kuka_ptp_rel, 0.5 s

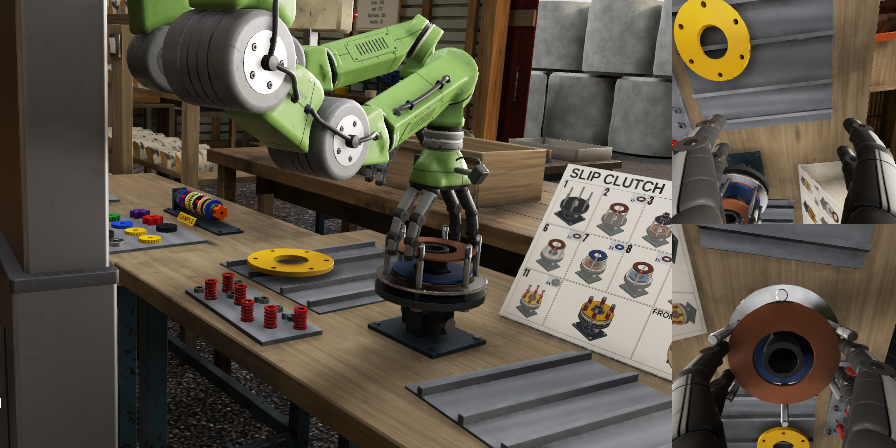R joints -22 -20 68 61 125 142 -41, 447 -50 974, 0 0 -100, -99 -14 0, 121, tips 19 -68 148, 18 68 148, -18 68 148, -18 -68 147. L joints 1 5 75 27 129 134 -51, 572 207 1035, 0 1 -100, 100 0 0, 126, tips 18 74 146, 18 -73 147, -18 -74 147, -18 73 147. Torso joints 813. Base. Camera -261 -940 1250, 50 84 -22, 87 -50 6

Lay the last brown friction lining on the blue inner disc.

R: PTP_REL {A1 -0.03, A2 1.40, A3 -5.90, A4 1.54, A5 4.06, A6 -5.63, A7 4.09}
R: GRIP(105.6)
L: GRIP(125.8)
